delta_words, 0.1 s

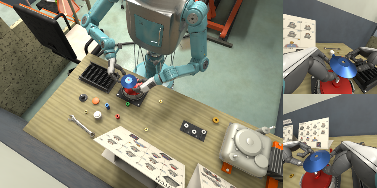R -116 843 519, 67 62 -40, -51 0 -86, 16, tips 15 26 124, 16 69 125, 6 43 72. L -42 843 476, -68 62 40, 51 1 86, 16, tips 15 -25 124, 15 -69 125, 6 -44 73. Base. Camera 977, -1 90 44, 100 1 0

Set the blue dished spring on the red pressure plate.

R left 1 down 1 near 1 tipaway 0 close 1t500500500i500499500m500500500 L left 1 down 1 near 1 tipaway 0 close 1t500500500i500500500m500500500 B483495525
